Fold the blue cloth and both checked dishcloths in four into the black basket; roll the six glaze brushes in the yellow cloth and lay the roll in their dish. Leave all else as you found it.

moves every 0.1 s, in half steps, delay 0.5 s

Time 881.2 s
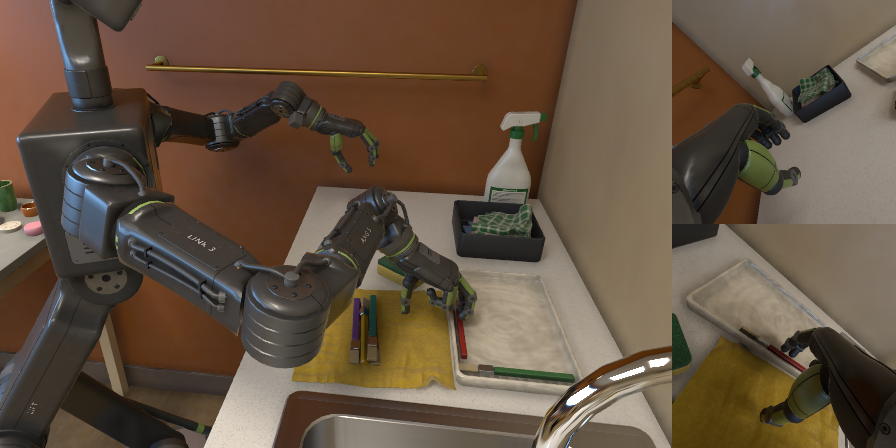C527 R540636429505600499599495487083t515498624i524595625m507596625r490540566l478539560e483588361 L510607528534594500406534500041t515481624i521425625m504425625r487424622l472423609e418602574

hold
hold
hold
hold
hold
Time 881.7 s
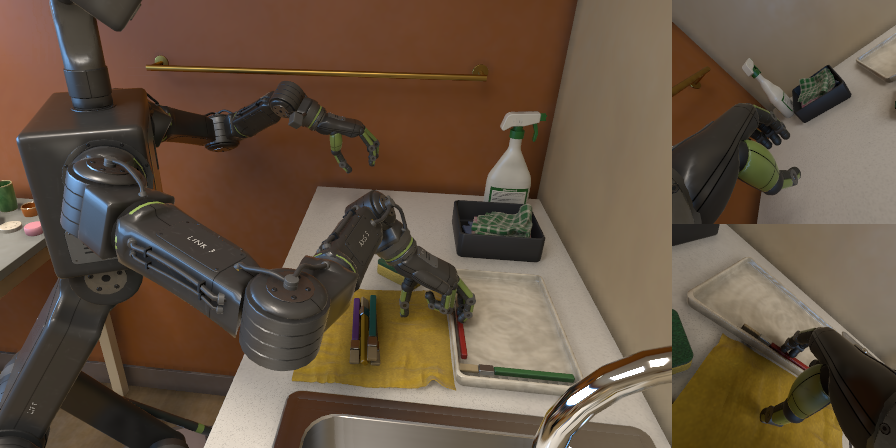C527 R540638429506600500599494487082t515498624i524595625m506596625r490540566l478539560e482588361 L510607528534594500406534500041t515481624i521425625m504425625r487424622l472423609e418602574

hold
hold
R498500499m500500501
R498500499499498502500
hold
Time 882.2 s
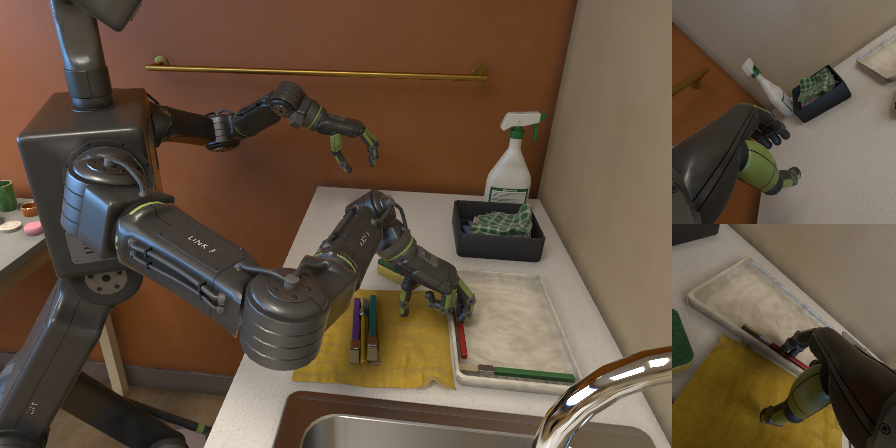C527 R540637429506600500599494487083t515498624i524595625m506596625r490540566l478539560e482588361 L510607528534594500406534500041t515481624i521425625m504425625r487424622l472423609e418602574

R498502499
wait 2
R500502500
hold
R501502498
R503502499
R503502499m500499500
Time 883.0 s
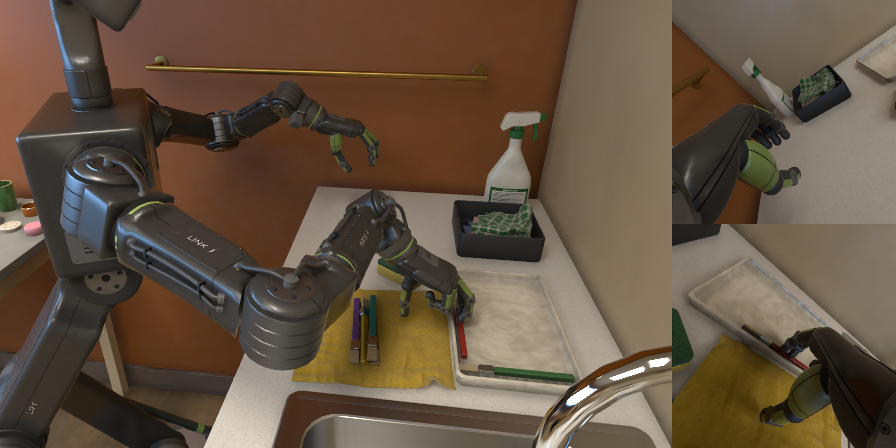C527 R540637429506600499599494488082t515498624i524595625m506596626r490540566l478539560e482588361 L510607528534594500406534500041t515481624i521425625m504425625r487424622l472423609e418602574

R503502499
R503502499
R503500499
R505500498m500499500
R507500499i500500501
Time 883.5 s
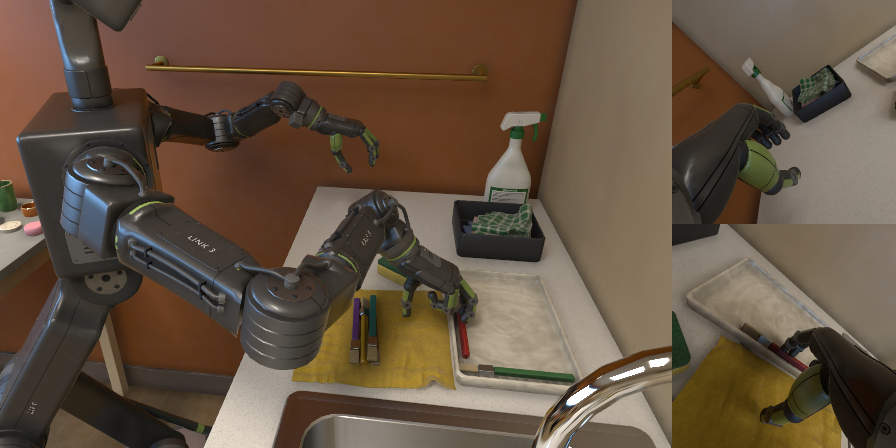C527 R541637429506600499599494488083t515498624i524596625m506597626r490540566l478539560e483588361 L510607528534594500406534500041t515481624i521425625m504425625r487424622l472423609e418602574

R505500498
R505500498
R507498499
R507498499
R507498499i500500499
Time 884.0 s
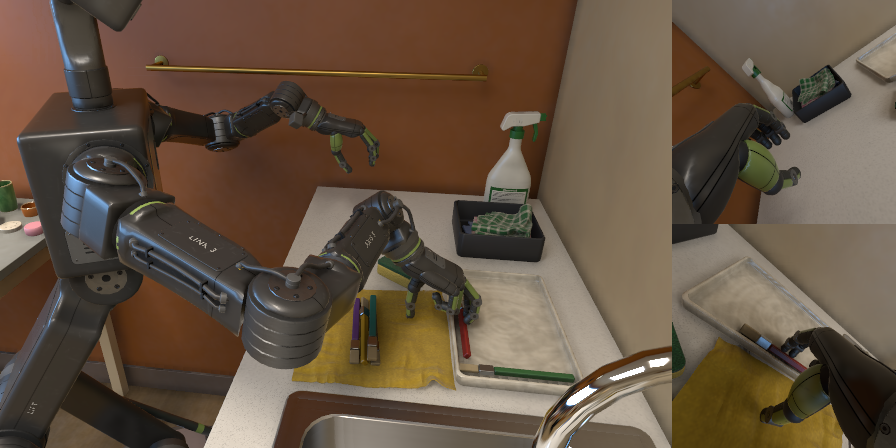C527 R543638429505600499599495488083t515498624i524596625m506596625r490540566l478539560e483588362 L510607528534594500406534500041t515481624i521425625m504425625r487424622l472423609e418602574

R507500499
R505500498m500501500
R504498500
R504498500
R503500499
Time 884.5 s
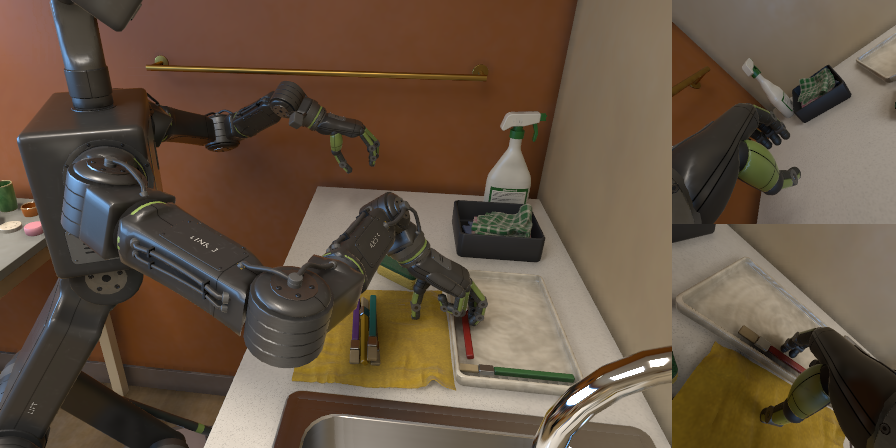C527 R545638429505600499599495488082t515498624i524596626m506595625r490540566l478539560e483589362 L510607528534594500406534500041t515481624i521425625m504425625r487424622l472423609e418602574

hold
hold
R498494499t500499500
R500482500t500497500i500503500m500502500
R502470501502502501500
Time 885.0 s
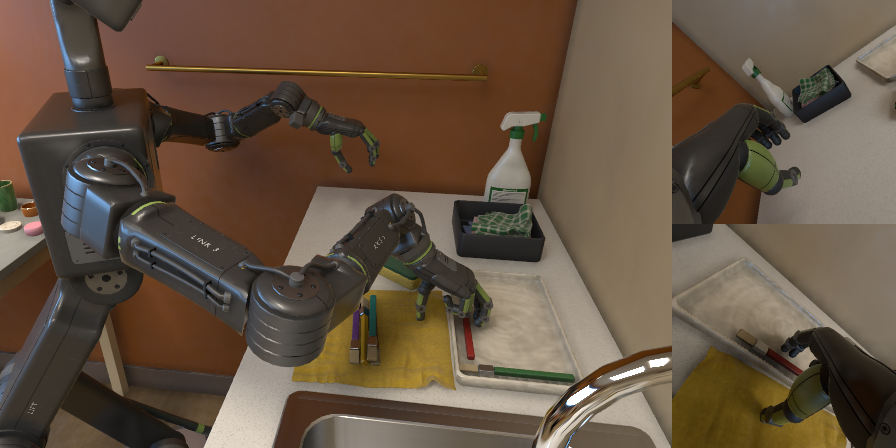C527 R547639429505600499599495488083t515498624i524596625m506596625r490540566l478539560e484589363 L510607528534594500406534500041t515481624i521425625m504425625r487424622l472423609e418602574

R504472500m500502500
R510480498499500502500
R519486498
R526490497
R529494496
R529494494
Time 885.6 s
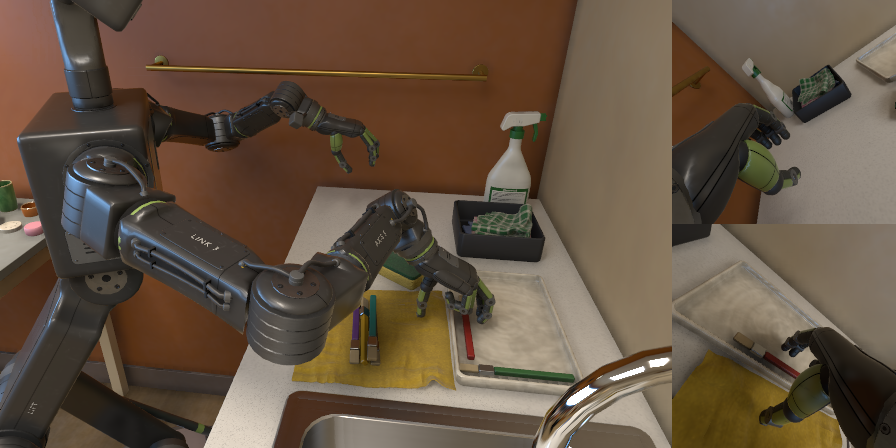C527 R547637428505600499599495488086t515496624i524598625m506597625r490540566l478539560e484588363 L510607528534594500406534500041t515481624i521425625m504425625r487424622l472423609e418602574

R531496495
R530498497
R529498496
R524500496
R521508497
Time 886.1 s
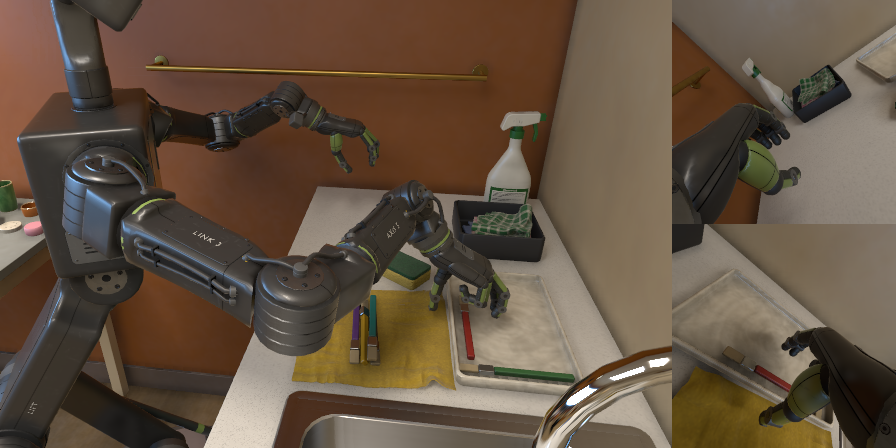C527 R554633428503600499599496487089t515495624i524599625m506598625r490540566l478539560e485587365 L510607528534594500406534500041t515481624i521425625m504425625r487424622l472423609e418602574

R515514496
R508508497
hold
R497498501
hold
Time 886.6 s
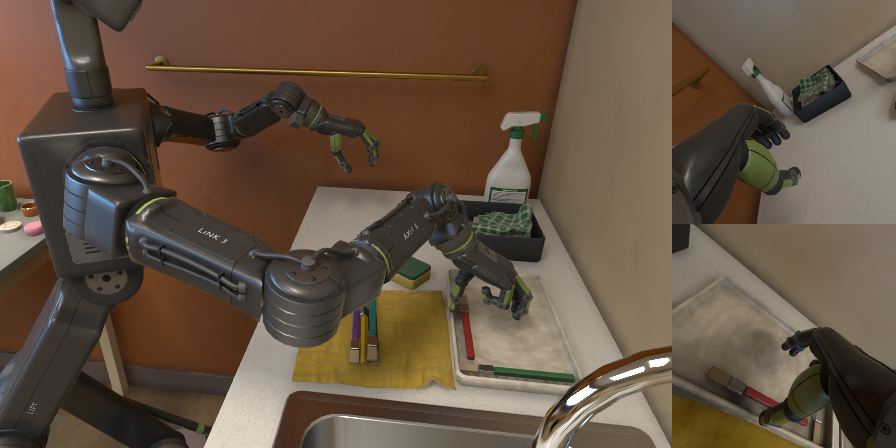C527 R562633427504600499599496487089t515495624i524599625m506598625r490540566l478539560e487587369 L510607528534594500406534500041t515481624i521425625m504425625r487424622l472423609e418602574

hold
hold
hold
R495502502
R495504502
R497504501
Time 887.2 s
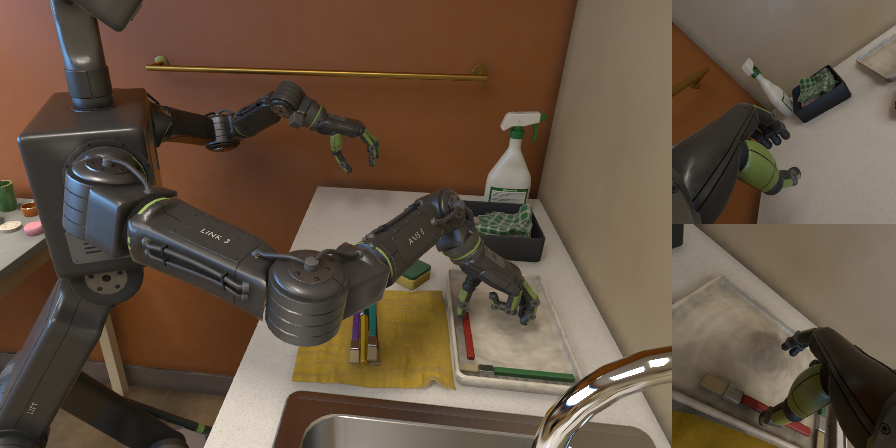C527 R565635426504600499599496487089t515495624i524599625m506598625r490540566l478539560e488588370 L510607528534594500406534500041t515481624i521425625m504425625r487424622l472423609e418602575

R497504501
R497506501
R498506499
R498504499
R498504499
R498504499
R497504501
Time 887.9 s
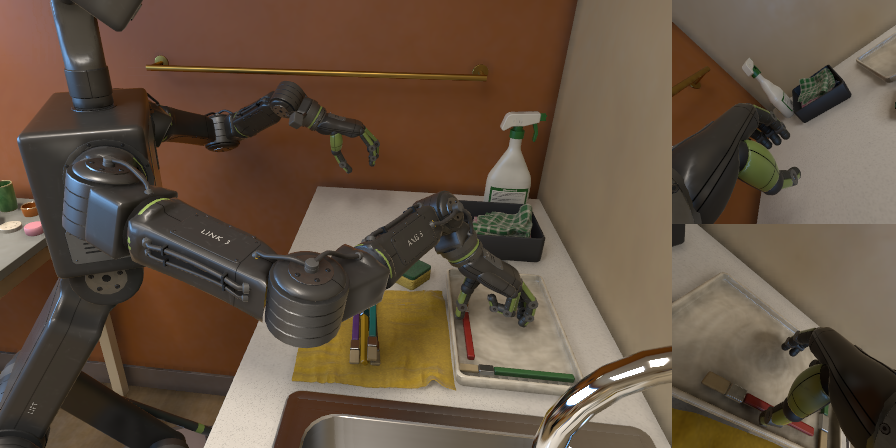C527 R564636426504600499599496487089t515495624i524599625m506598625r490540566l478539560e488588370 L510607528534594500406534500041t515481624i521425625m504425625r487424622l472423609e418602575

R497504501
R498504499
R498504499
hold
R498498499
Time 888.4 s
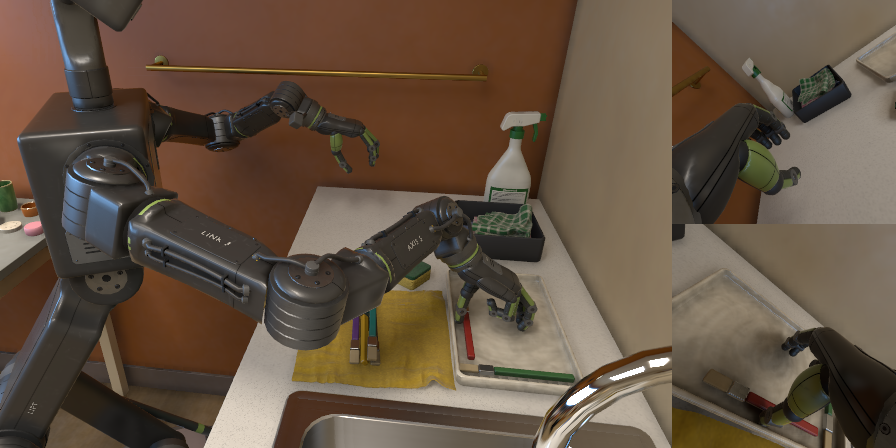C527 R564639426504600499599496487089t515495624i524599625m506598625r490540566l478539560e487589370 L510607528534594500406534500041t515481624i521425625m504425625r487424622l472423609e418602575

hold
Rt500501500
hold
hold
hold
Rt500503501i500498501
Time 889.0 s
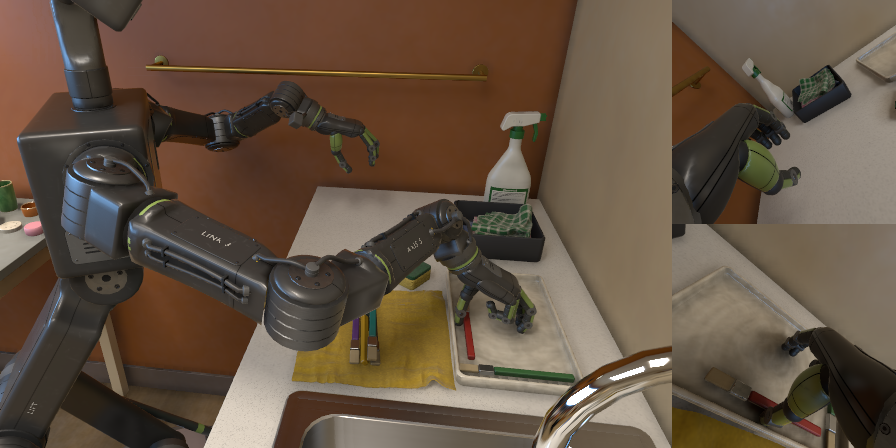C527 R564640427504600500599496487089t515495624i524599625m506598625r490540566l478539560e487590370 L510607528534594500406534500041t515481624i521425625m504425625r487424622l472423609e418602575

R496494498t500507501i500496501m500498500r500500499l501500499
Rt500510501i500494501m500496500r500500497l501500497
R498494499t500512501i500494501m500495500
Rt500506500i500497500r500500497l501500497
Rt500507500i500496500m500495500r500500497l501500497
R497496501t500502500m500497500r500500497
Rt500498499i500499499m500495500r500500504l500500504
R497496501501500498500t500499499i500499499m500495500
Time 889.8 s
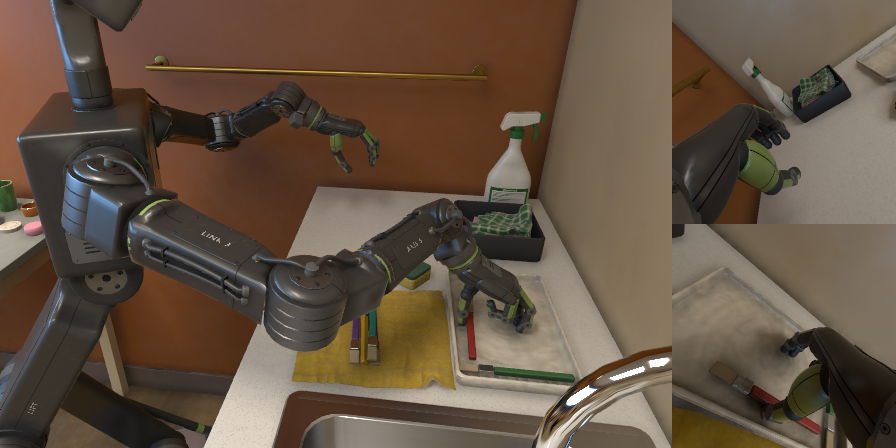C527 R564639426504600499599496487077t515502625i524594626m506596625r490540564l479539558e487590370 L510607528534594500406534500041t515481624i521425625m504425625r487424622l472423609e418602575

Ri500498499m500495500
R496496498t500504500i500495500m500495500
Ri500494500m500496500
Rt500504500i500498500m500498500l500500499
Rt500508499i500496500m500496499r500501498l500500498
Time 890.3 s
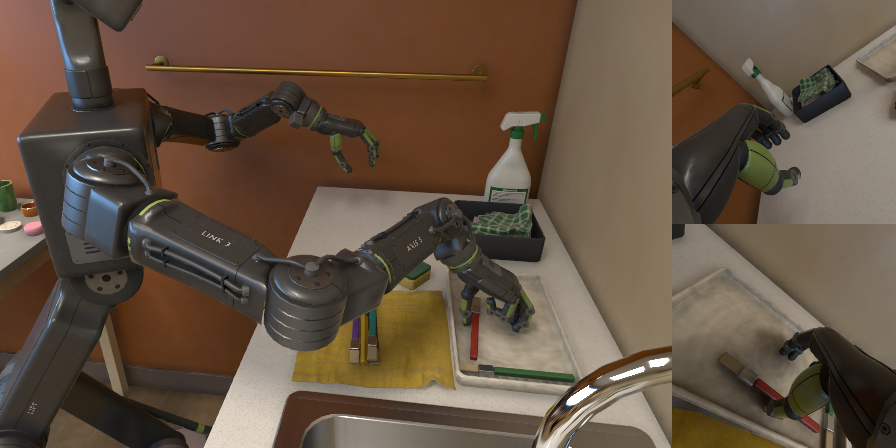C527 R564639426504600499599496487066t515508625i524589626m506589625r490539563l479539558e487590370 L510607528534594500406534500041t515481624i521425625m504425625r487424622l472423609e418602575

Rt500504500i500495500m500495500r500500501l500501500
Rt500503500i500495500m500495500r500500501l500500501
Rt500503500i500495500m500495500
Rt499500500i500499500m500499500
R497498501501500498500t500504500i500498500m500498500r500500499l500500499
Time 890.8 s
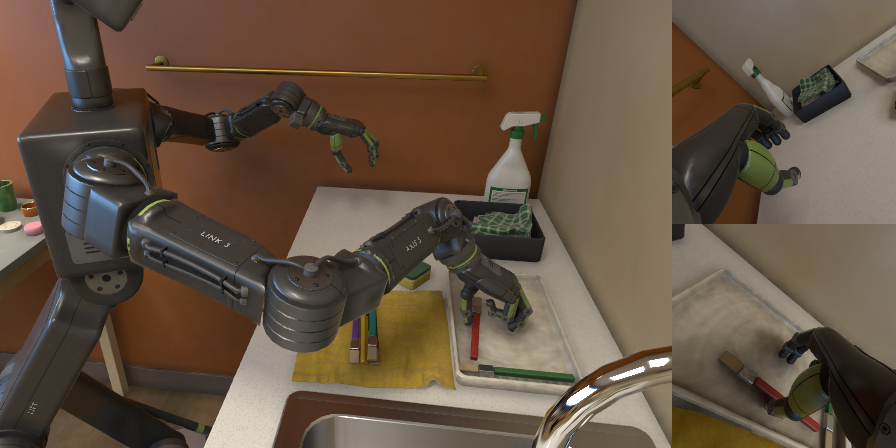C527 R564639426505600500599495487056t515512624i524584625m506583625r490540566l479539559e487590370 L510607528534594500406534500041t515481624i521425625m504425625r487424622l472423609e418602575

Ri500495500m500496500r499500500l501500500
Rt500504500m500495500
R498498499t500504500i500495500m500495500r500500501
Rt500504500i500495500m500495500
Rt500504500i500495500m500495500
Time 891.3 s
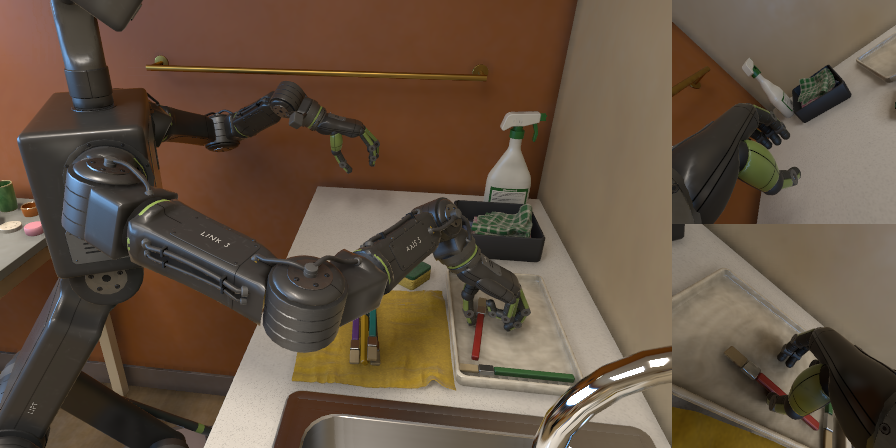C527 R564639426505600500599495487045t515517624i524578625m506577625r490540566l479539560e487590370 L510607528534594500406534500041t515481624i521425625m504425625r487424622l472423609e418602575

Rt500504500i500495500m500495500
R497498501499500497500t500504500i500495500m500496500
Rt500504500
Rt499500500i500499500m501500500
Rt500505499i500498499m500497499r500500499l500500499
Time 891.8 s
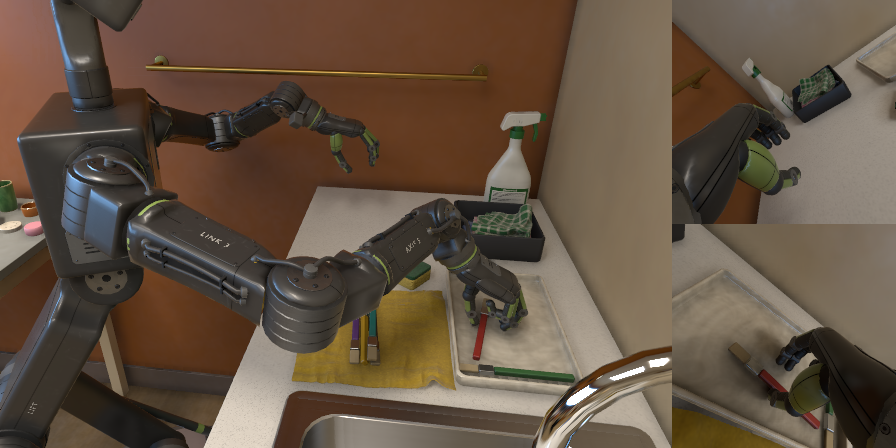C527 R564639426505600500599495487032t515523624i524570625m506569625r490540566l479539560e487590369 L510607528534594500406534500041t515481624i521425625m504425625r487424622l472423609e418602575

Rt499500500i500499500m500500501l499500500
Rt500504500i500498500m500498500l500500499
Rt501507499i499496500m500497499r500501498l500501498
Rt500501500i500501500m500501500r500500501l501500500
Rm500502500r500500501l500500501
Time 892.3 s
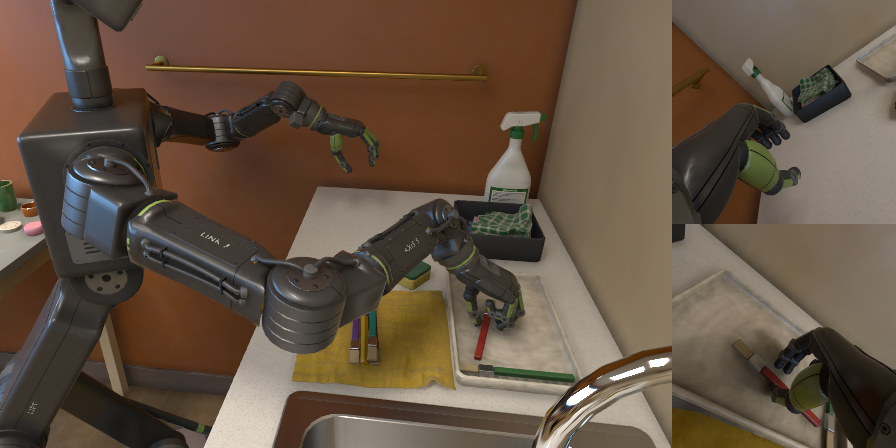C527 R564639426506600500599494487023t515527624i524564625m507565625r490540566l479539560e487590369 L510607528534594500406534500041t515481624i521425625m504425625r487424622l472423609e418602575

hold
R498498499500504500500
R496498498500510500500
R496498500500514500500
R496498500500516500500
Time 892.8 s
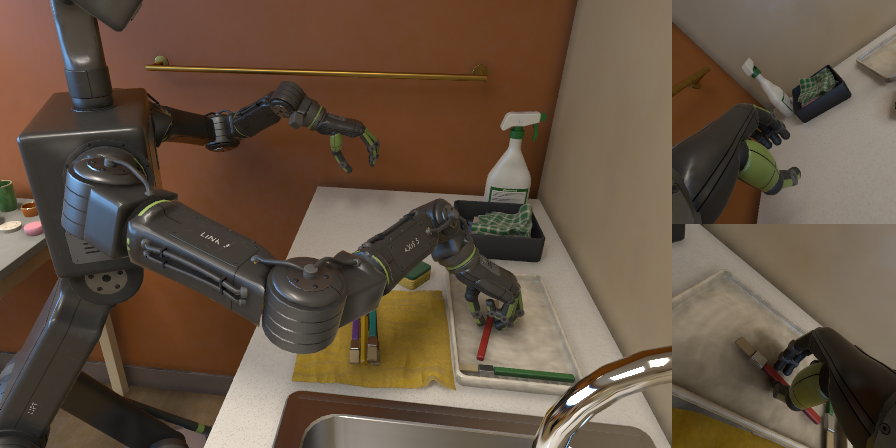C527 R564639426506600500599494487016t515532624i523562625m506563625r490540565l479539559e487590369 L510607528534594500406534500041t515481624i521425625m504425625r487424622l472423609e418602575

R496498500498518499500
R496498500498518499500
R496498500500514500500
R498500499
hold
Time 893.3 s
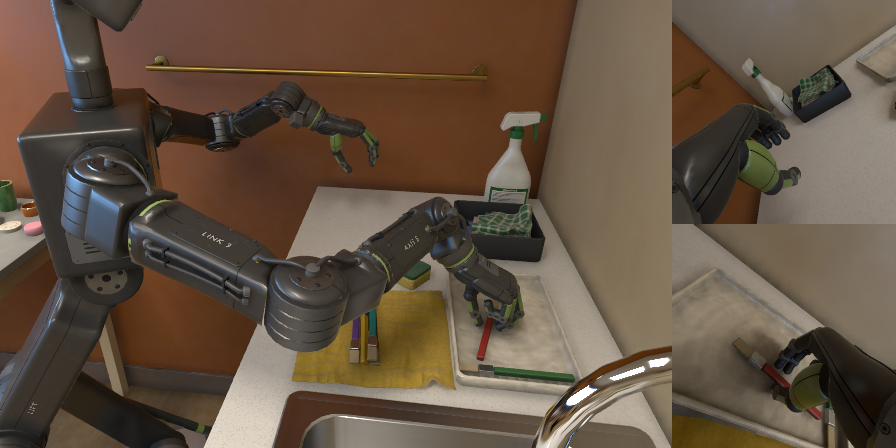C527 R564639426506600499598494479019t515530624i524564625m506564625r490540566l478539560e487590371 L510607528534594500406534500041t515481624i521425625m504425625r487424622l472423609e418602575

R498500499
R496502500
hold
R498498499
Rt500498500
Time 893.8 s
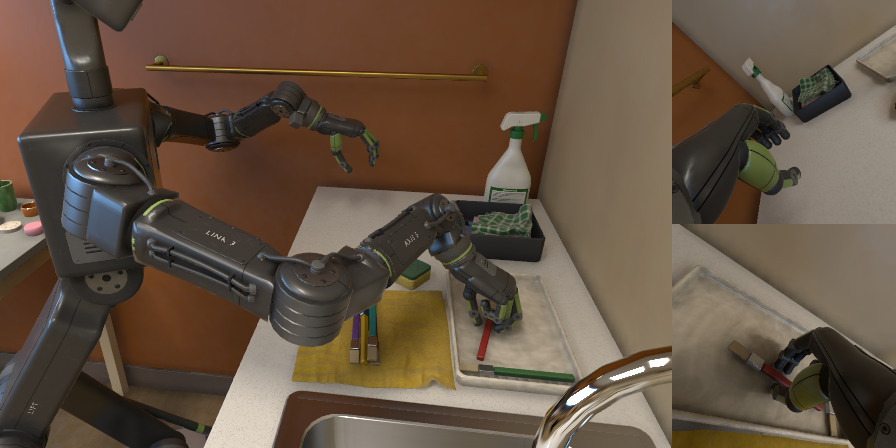C527 R564639426506600498595494468019t515530624i524564625m506564625r490540566l478539560e489591374 L510607528534594500406534500041t515481624i521425625m504425625r487424622l472423609e418602575

hold
Rt500498500
Rt500499501
Rt500499501
hold
hold
